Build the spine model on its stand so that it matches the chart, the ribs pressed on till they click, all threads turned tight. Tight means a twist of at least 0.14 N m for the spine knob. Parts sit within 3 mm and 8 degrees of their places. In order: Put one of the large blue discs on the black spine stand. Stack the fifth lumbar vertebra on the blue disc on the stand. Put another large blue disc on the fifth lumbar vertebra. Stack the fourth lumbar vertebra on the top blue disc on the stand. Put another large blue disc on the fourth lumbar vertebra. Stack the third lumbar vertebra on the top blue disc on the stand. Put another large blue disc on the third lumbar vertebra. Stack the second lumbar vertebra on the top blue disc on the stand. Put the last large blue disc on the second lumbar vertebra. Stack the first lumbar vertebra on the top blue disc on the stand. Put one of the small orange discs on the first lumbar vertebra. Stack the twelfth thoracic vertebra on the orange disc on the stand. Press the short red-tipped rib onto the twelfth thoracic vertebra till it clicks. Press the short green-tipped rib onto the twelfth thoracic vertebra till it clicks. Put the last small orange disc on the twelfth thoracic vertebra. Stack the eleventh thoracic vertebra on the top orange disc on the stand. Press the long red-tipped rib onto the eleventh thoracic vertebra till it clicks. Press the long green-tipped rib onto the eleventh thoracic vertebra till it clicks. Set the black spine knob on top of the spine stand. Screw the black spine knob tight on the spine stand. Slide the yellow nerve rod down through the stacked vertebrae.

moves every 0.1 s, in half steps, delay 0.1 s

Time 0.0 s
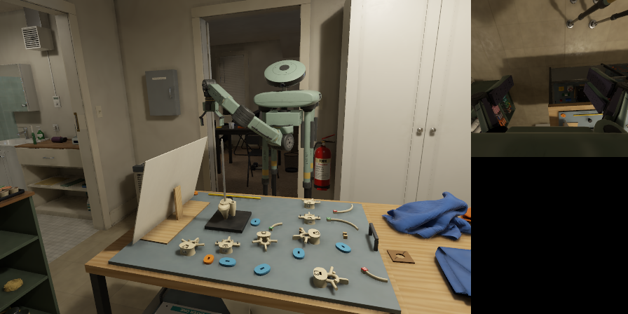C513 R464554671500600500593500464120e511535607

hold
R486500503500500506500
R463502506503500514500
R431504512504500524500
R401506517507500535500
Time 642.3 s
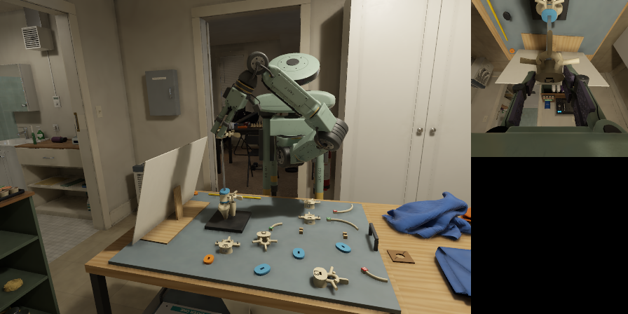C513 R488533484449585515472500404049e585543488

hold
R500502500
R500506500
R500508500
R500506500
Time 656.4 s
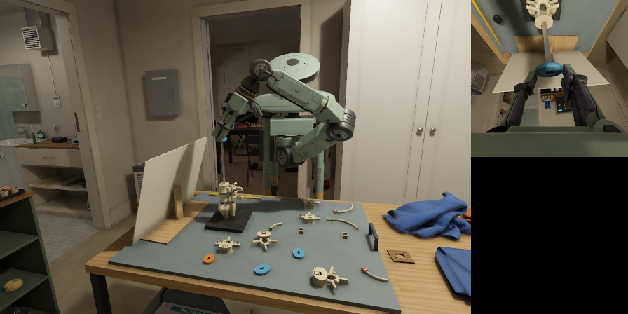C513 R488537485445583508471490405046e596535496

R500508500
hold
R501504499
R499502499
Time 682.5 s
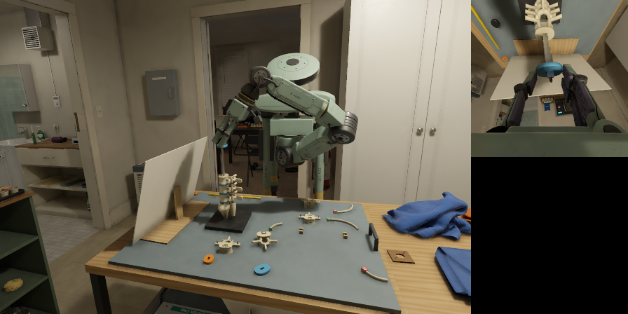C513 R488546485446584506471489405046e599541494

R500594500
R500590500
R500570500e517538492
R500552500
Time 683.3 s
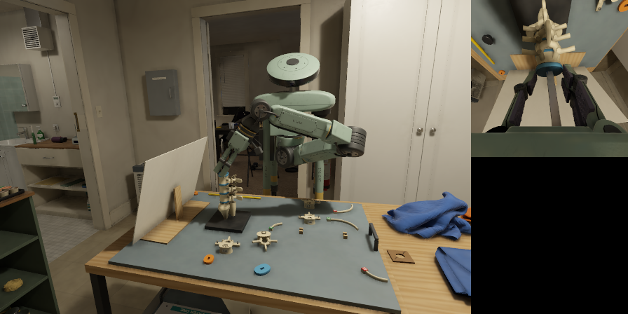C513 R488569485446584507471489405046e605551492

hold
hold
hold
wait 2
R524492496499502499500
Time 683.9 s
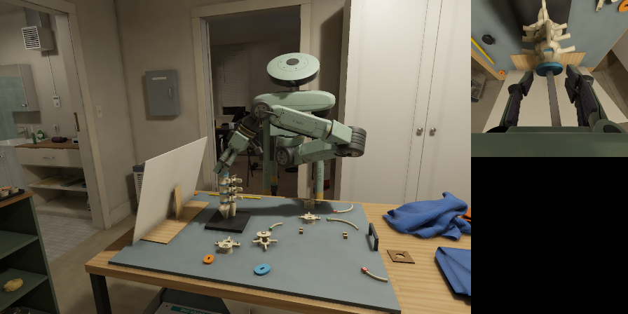C513 R488569485446584507471489405059e605551492

R548488489500506497500
R574490472499520493500
R581502456496536487500
R567518445494548483500
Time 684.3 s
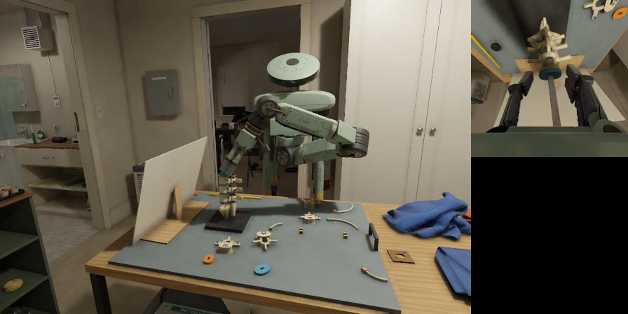C513 R499567481449586510462489408059e610554493

R543534444496554484500e465532470
R527550445497558486500e453538464
R526564446501558487500e455522472
R527570448503558489500e460494483
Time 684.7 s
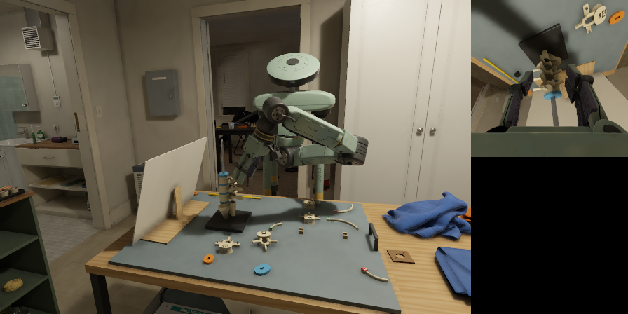C513 R508575469464590525430492429059e602561488

R527572448504558490500e463476491
R527576448507558493500e458472491
R527578448510556496500e451492484
R528578449513556499500e446504483
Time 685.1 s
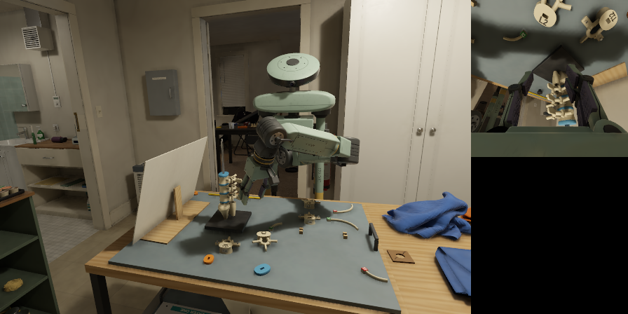C513 R514590459483590541407499463059e593557485

R527578453513552501500e441506480
R521566462511544503500e443496486
R516548473510532501500e453500490
R507524484504516501500e475500494
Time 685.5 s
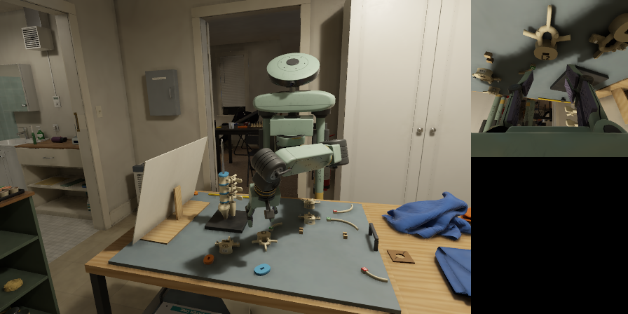C513 R518603451497586552400500494059e584558482

R503508494
hold
R500500500499500499500
hold
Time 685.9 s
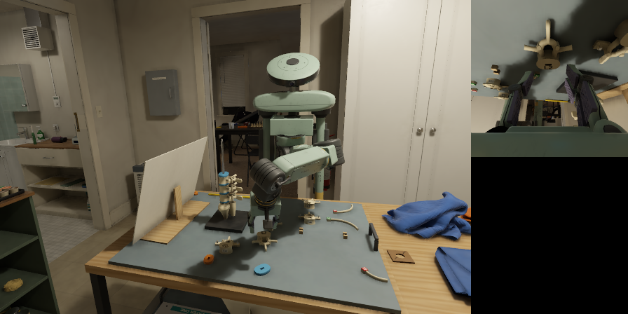C513 R519606449500584554400499501059e581558482

hold
R503516503
R504532504
R503540503497502500500
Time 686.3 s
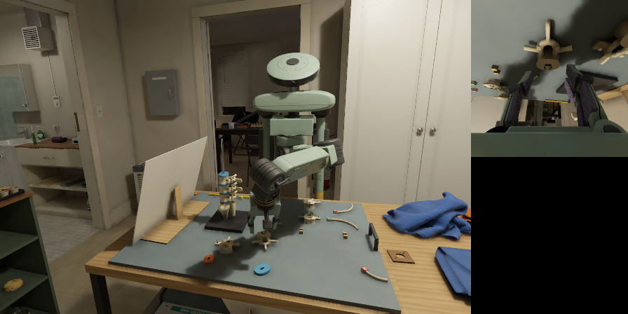C513 R519607449500585553400500501059e581558482

R500532503
R500518503500500500500
hold
hold
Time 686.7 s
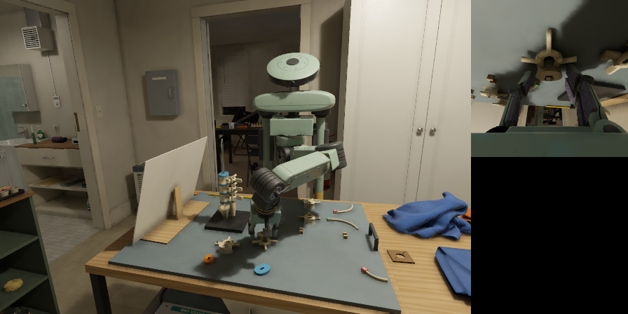C513 R520614449501585553400500501059e583561481

hold
R500500500500500500478
hold
hold
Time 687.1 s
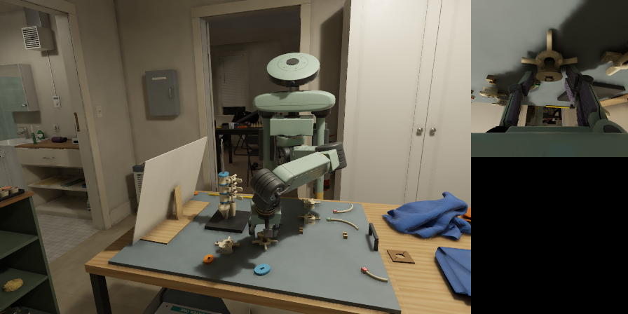C513 R520614449501585553400500501052e583561481

hold
hold
hold
hold
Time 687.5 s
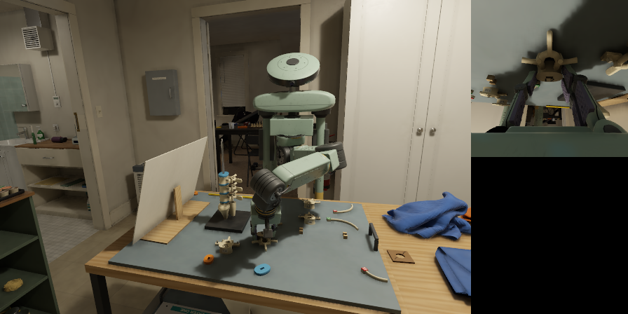C513 R520614449501585553400500501045e583561481

hold
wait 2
R496478501497496500500
R493452504496492501500
R483418511492480503500
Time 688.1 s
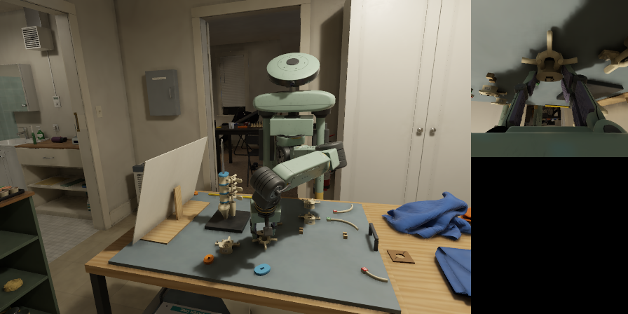C513 R519611449500586552400500499045e583560482

R473398518489468506500
R465384524487458507500
R462384527489452508500
R457386528490450510500e538456533
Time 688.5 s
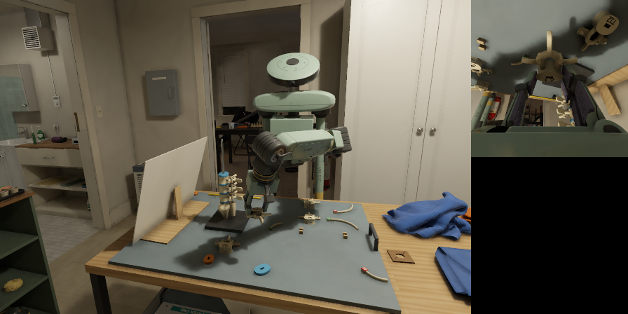C513 R512587454482590541404494472045e590545489

R457392528491450514500e540488520
R457394528494448517500e537506511
R457394528497448517500e528502511
R456394532503448517500e516506504
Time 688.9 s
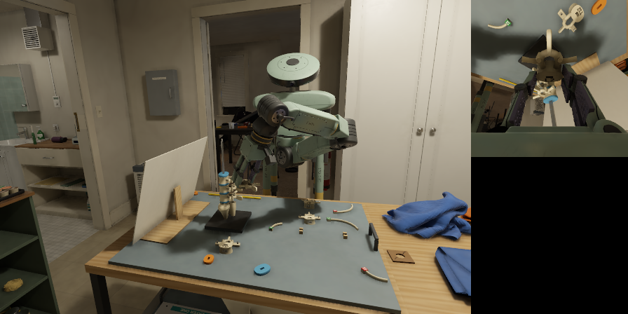C513 R505568459464589527419484444045e596543492

R455392534504448518500e507508499
R456392538508450517500e497502497
R455392545514452514500e483484500
R455398556521454504500e466468503
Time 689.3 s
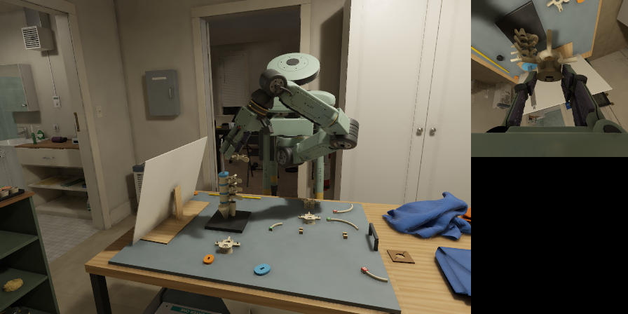C513 R495543468445582513450480416045e597542492

R459410563524460493500e450454507
R470438558523472486500e450450513
R480464545520480486500
R489482525513490490500
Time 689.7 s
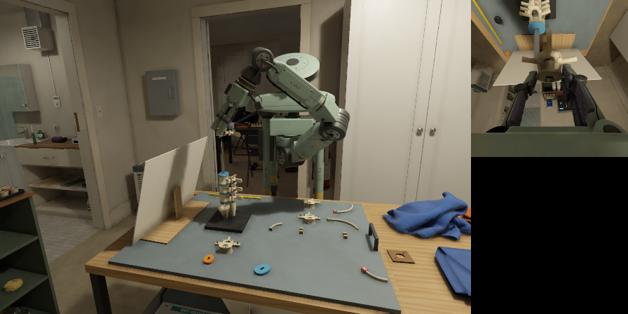C513 R488529480448584514470497405045e588532495

hold
hold
hold
R503510508
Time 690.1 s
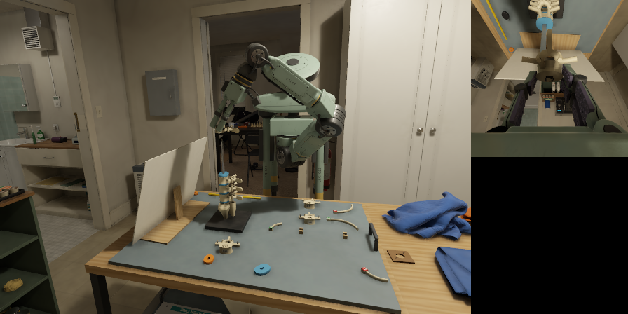C513 R487528481449585515471499404045e586531495

R503520517501500501500
R503526517
R504526513
R503518506501502499500
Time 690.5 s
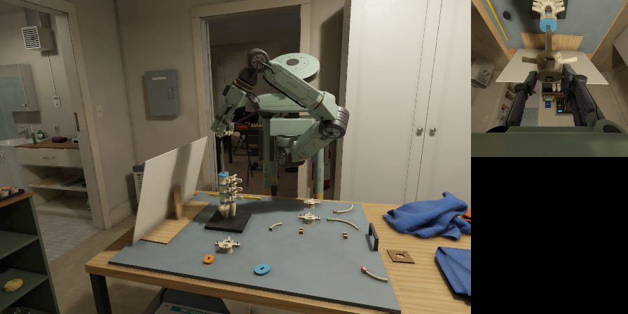C513 R488532484449584515471500404045e589533495

hold
hold
hold
hold
R500504500
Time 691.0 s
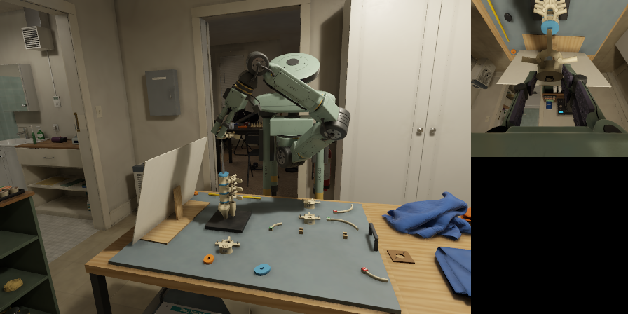C513 R488533484449585516470500404045e590534494

R500508500
hold
R500504500
hold
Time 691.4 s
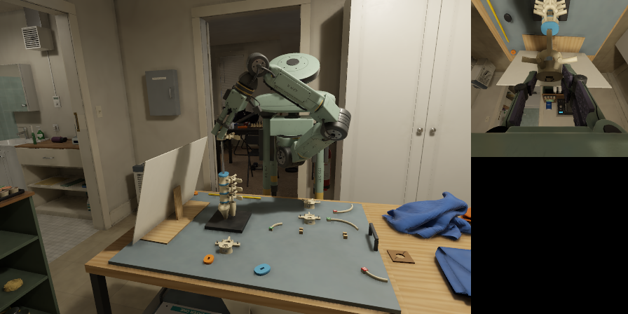C513 R488535484449585516471500404045e591535494

R501502499
hold
R501502499
R500504503
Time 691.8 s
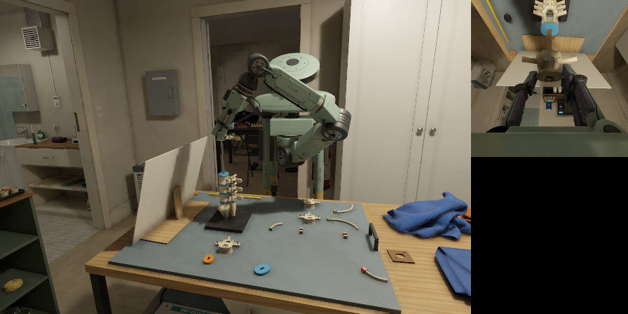C513 R488535484449585516470500404045e591535494

R500508503
R499510501
R499512499
R500508500
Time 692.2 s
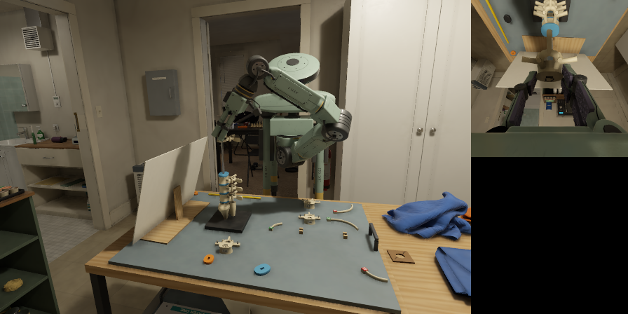C513 R488537484449585516471500404045e592536494

R500504500
R500502500
R500502497
R499502499
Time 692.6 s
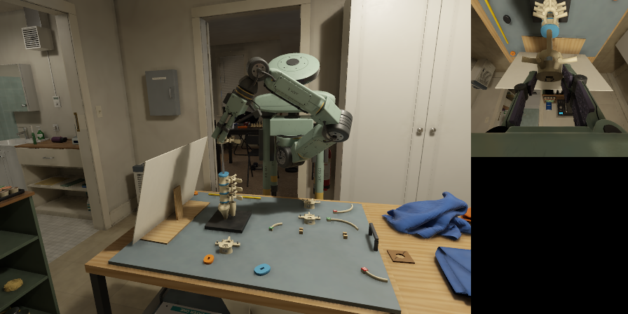C513 R488538484449585516471500404045e592536494

hold
R499504501
R499508501
R500508500
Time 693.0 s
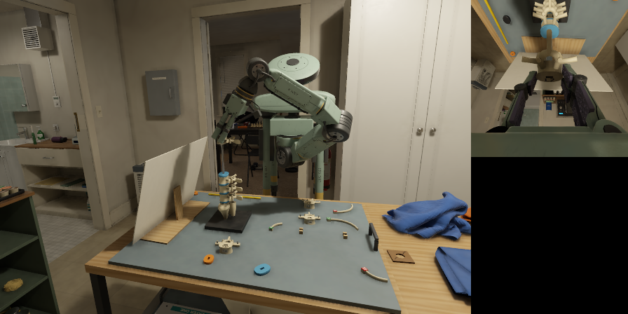C513 R488539484449585516471500404045e592536494

hold
hold
hold
R500518500
R500540500
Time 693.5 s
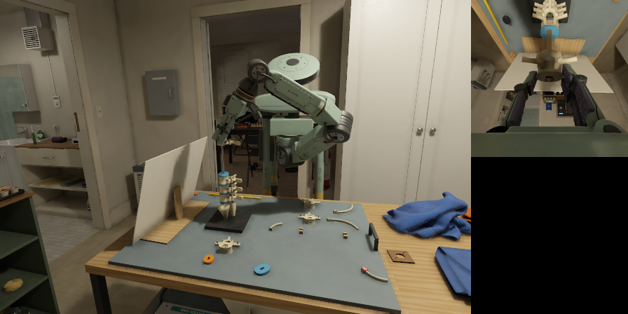C513 R488539484449585516470500404045e592537494

R500564500e521538487
R500580500e526546486
R500586500e527548487
R500584500
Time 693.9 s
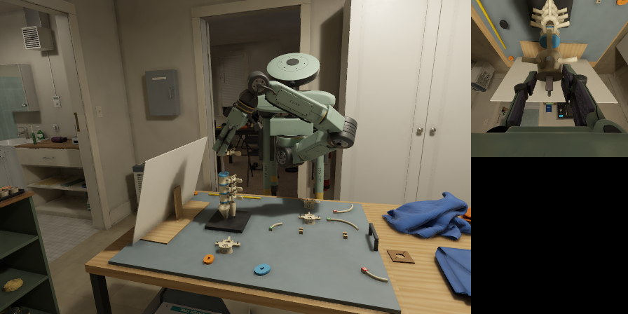C513 R488553484449585516471500404045e598546491

R500566500
R500548500
R500524500
R500508500500500500515
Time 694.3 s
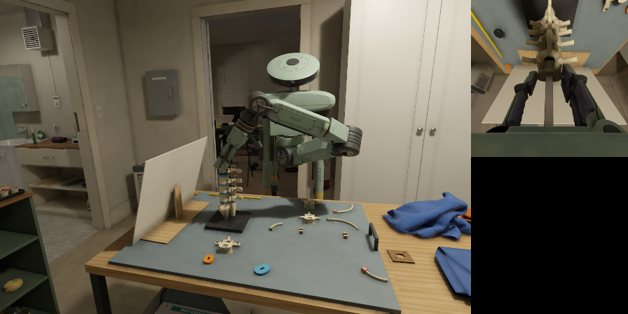C513 R488566484449585516470500404045e600550490

hold
hold
R500500500
hold
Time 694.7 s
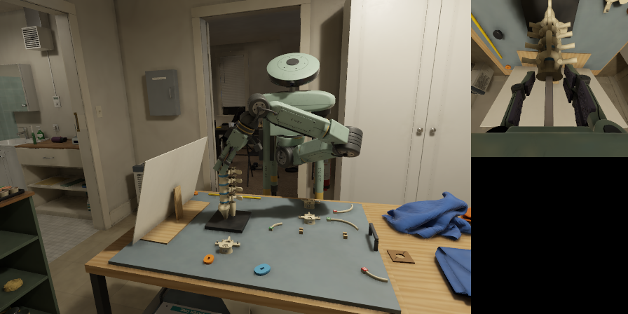C513 R488566484449585516471500404059e600550490

hold
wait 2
R513482496
R528464489
R555460471499504499500
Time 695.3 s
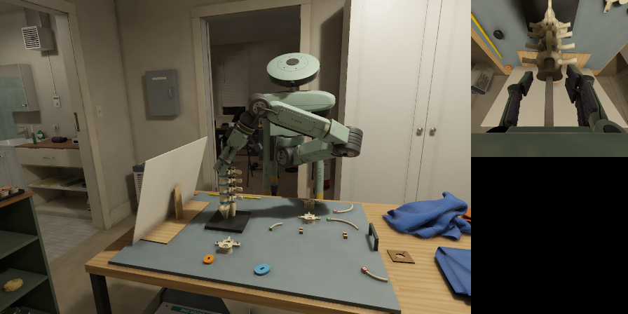C513 R490564483449585516470500404060e602549491

R571472449497512494500
R565502421496524490500e492518489
R550530400496534487500
R533556391493536487500
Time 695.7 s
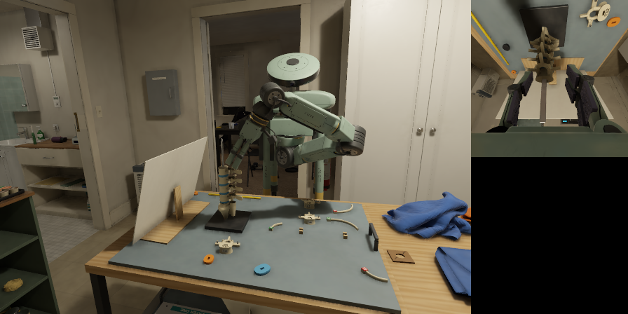C513 R502559474453587518463499407060e603551491

R526568393492534489500
R523576395490532490500
R519582397490528493500e459512481
R516584400489526494500e459510484
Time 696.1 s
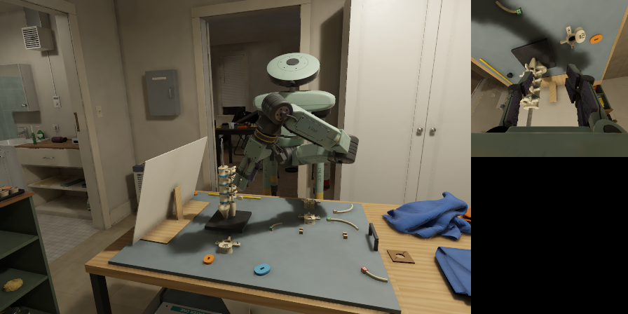C513 R508572452465591524441499419060e594556486

R517584401489524494500
R516584405490522496500
R515586404490522496500
R513586405487522496500
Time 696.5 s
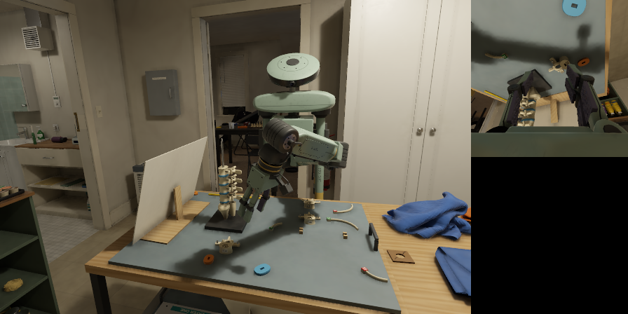C513 R511589432472593525428497431060e584560482

R512586410487520496500
R510572428490516496500
R506550449494512497500
R503526472
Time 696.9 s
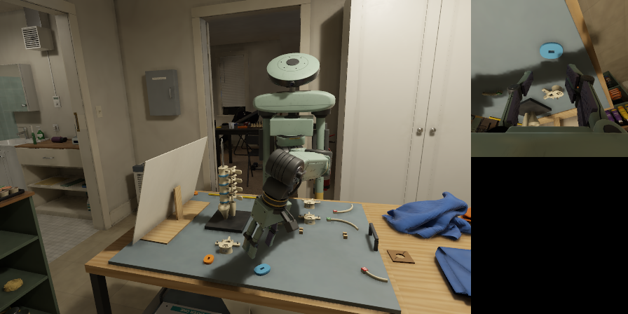C513 R514606413478595523418495443060e565566479

R500510489496502499500
hold
hold
R499518501499498499500
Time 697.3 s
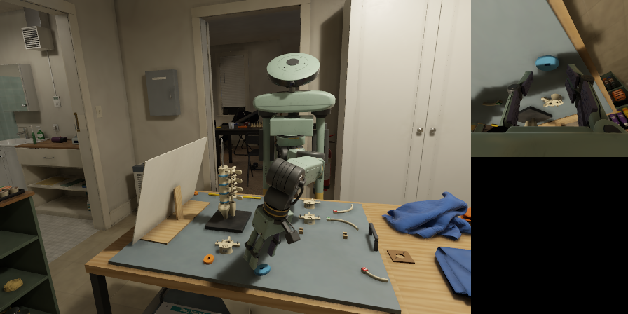C513 R514608411479595522417494444060e564567479

R501536504499496499500
R503542503
R503534503499496501500
R500520503
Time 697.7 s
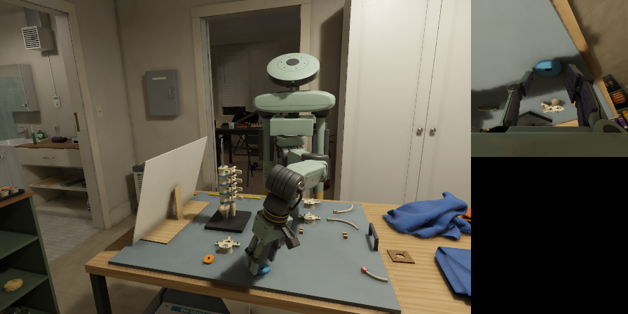C513 R515614411479596521418494443060e569570478

R500508500500500500500
hold
hold
hold
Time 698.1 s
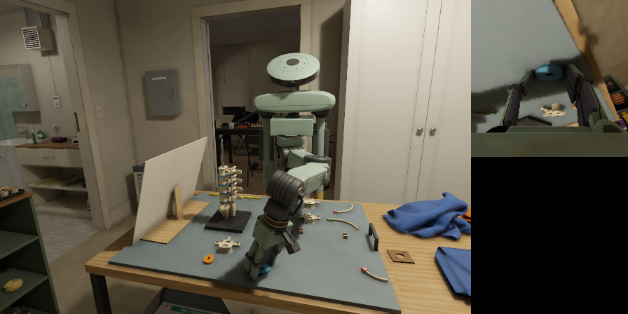C513 R515616412479596520418494443060e569571478

R500500500500500500478
hold
hold
hold
hold
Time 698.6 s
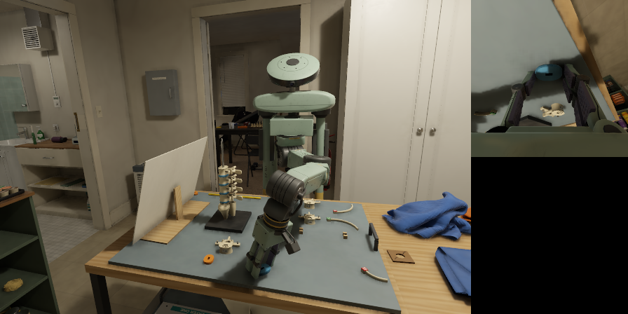C513 R514616411479596520418494443047e569571478

hold
hold
hold
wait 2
R499478507500498500500
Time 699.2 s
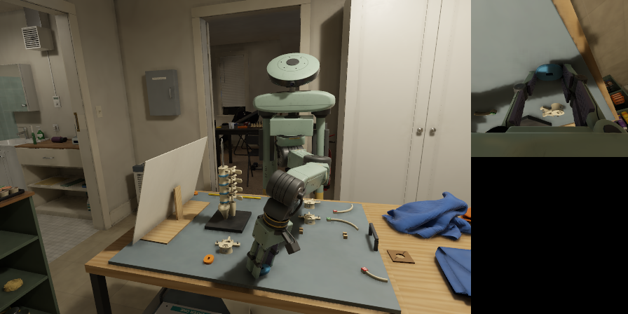C513 R514616411479596520418494443046e569571478

R494452517501494501500
R487416535503488503500
R480400551504484504500
R476390564504480504500
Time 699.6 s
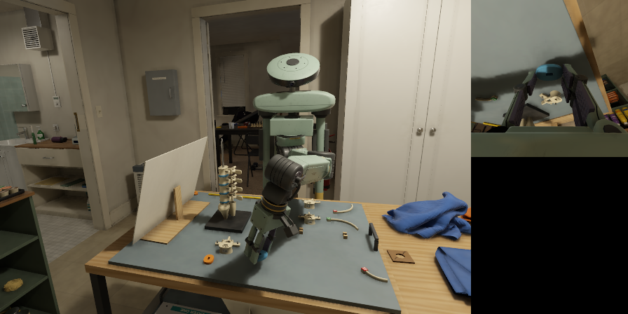C513 R513604416476595520422494438046e573567479

R473392569507476504500
R470392575508474506500
R469396576510476507500
R470396578510476507500
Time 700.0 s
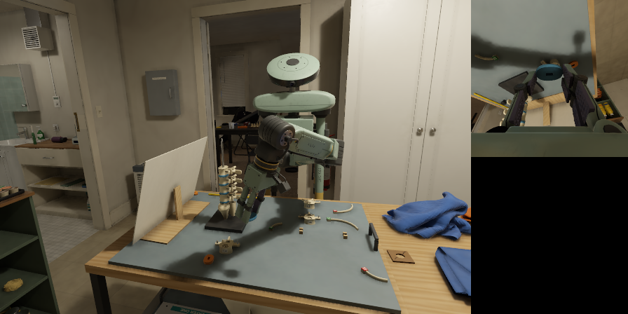C513 R507583431470594518434494425046e581557482

R469396579511474509500
R469398579510474507500
R469398582510474507500
R467398583511476506500
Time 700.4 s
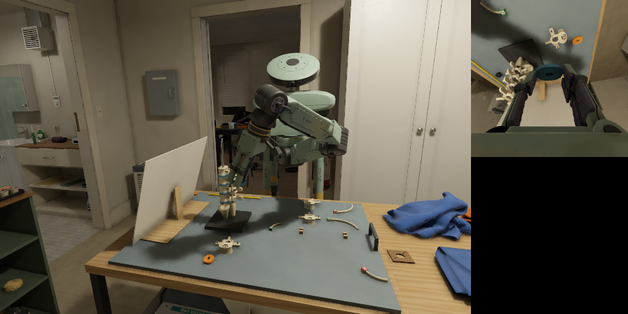C513 R501561447462591518449496414046e586548486

R467402583510476504500e499454521
R467404586508476503500e494450525
R467412589504478499500
R466426596497482492500e479444530
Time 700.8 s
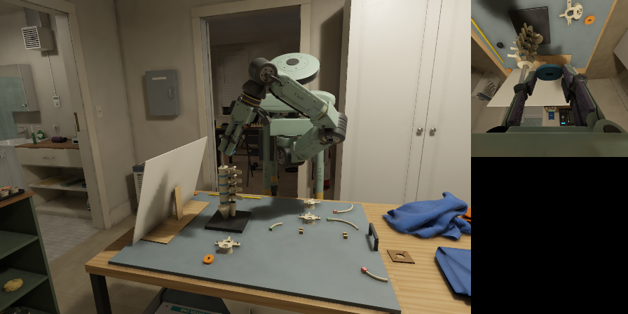C513 R495541465457589516465500406046e587537491

R464446595490488484500e466452522
R471478579483494480500e463466514
R479502558483498480500e465484504
R490508530490500487500e476496498
